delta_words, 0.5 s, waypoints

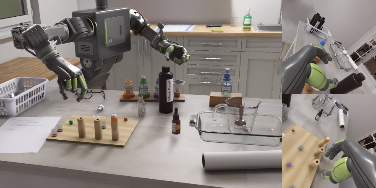R -236 355 1031, 0 100 0, 96 0 -29, 37, tips 15 21 125, 24 72 125, 6 73 126, -10 41 66, -21 39 59. L 144 331 1432, -19 25 -95, -98 0 19, 50, tips 15 -14 125, 24 -79 125, 7 -79 125, -10 -41 66, -22 -39 60. Base. Camera 512, -1 32 95, 100 3 0

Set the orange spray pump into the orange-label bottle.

R right 0 tipaway 0 close 1t500500500i500500500m500500500r500500499l500500500 L right 0 tipaway 0 close 1t500500500i500500500m500500500r500500500l500500500 B606538500
